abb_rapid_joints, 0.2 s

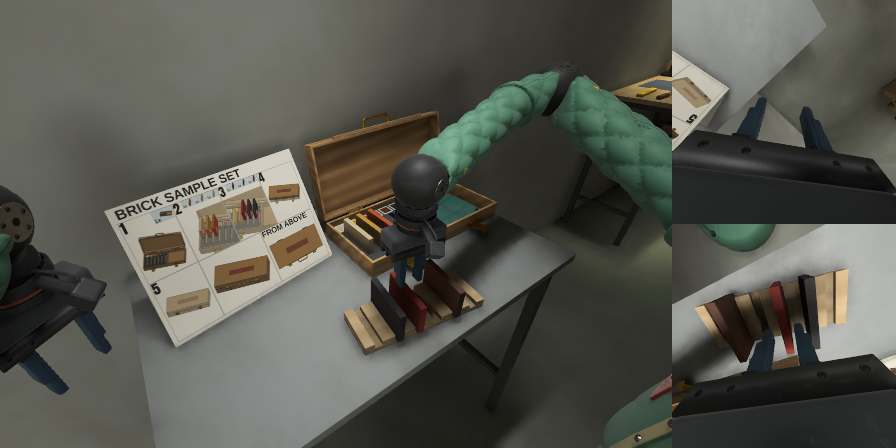R joints 111 29 -96 126 -73 83 -68, 530 29 118, 0 0 -100, 29 96 0, 29. L joints 89 75 -64 108 97 -114 62, 650 532 214, 0 0 -100, -46 89 0, 48. Torso joints 459. Camera 242 434 577, 65 -52 -56, -65 -76 -5
T_ROB_R: MoveAbsJ [110.8,29.0,-95.8,126.2,-73.2,83.0,-67.8], vmax, fine, tool0;
T_ROB_R: g_MoveTo 28.5;
T_ROB_L: MoveAbsJ [88.6,74.6,-63.5,107.6,97.3,-113.8,61.8], vmax, fine, tool0;
T_ROB_L: g_MoveTo 47.9;
Set_torso [459.1];

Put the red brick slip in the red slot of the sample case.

T_ROB_R: MoveAbsJ [110.3,29.1,-96.2,126.3,-74.0,82.6,-67.8], vmax, fine, tool0;
